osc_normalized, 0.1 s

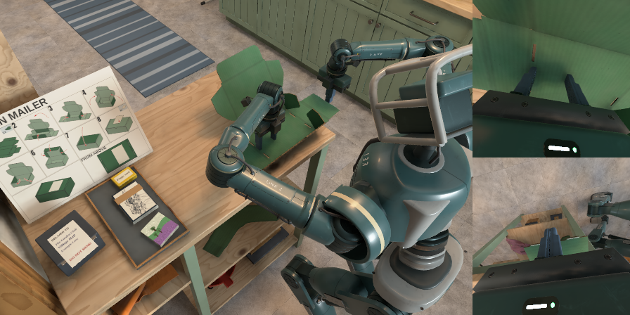R 452 -266 855, 1 0 -100, -100 0 -1, 0. L 455 64 865, 1 0 -100, -1 -100 0, 57. Base. Camera -89 662 1761, 48 -41 -77, -67 -75 -2

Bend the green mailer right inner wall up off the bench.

[-0.002, 0.018, 0.009, 0.000, 0.000, 0.000, 0.92, 0.000, 0.000, 0.000, 0.000, 0.000, 0.000, -0.04, 0.000, 0.000, 0.000]
